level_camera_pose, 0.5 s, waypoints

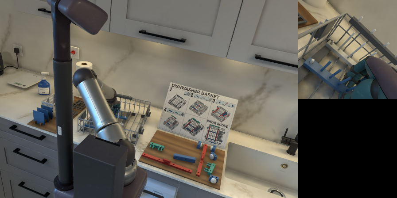R -133 867 1378, 1 100 4, 11 -4 99, 13, tips 15 31 125, 21 59 125, 4 58 125, -12 56 122, -28 54 110. Base. Camera 900, 6 47 88, 99 -13 0
R467717594501600504511496599013t500500500i500500500m500500500r500500500l500500500 B500500500

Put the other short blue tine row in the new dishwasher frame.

R467717594502600505511495599018t500497500i500503500m500503500r500503500l500504500
